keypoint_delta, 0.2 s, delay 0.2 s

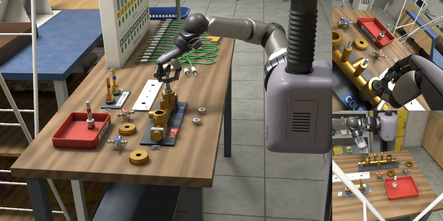R -29 592 1392, 0 98 -21, -100 0 0, 1, tips 14 30 91, 15 49 92, 5 36 56, -8 34 51. Base. Camera 1495, -3 44 90, 100 6 0

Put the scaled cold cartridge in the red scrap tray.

R499488501497499500506499500t504524481i506475478m500500498r500501497 B500500500
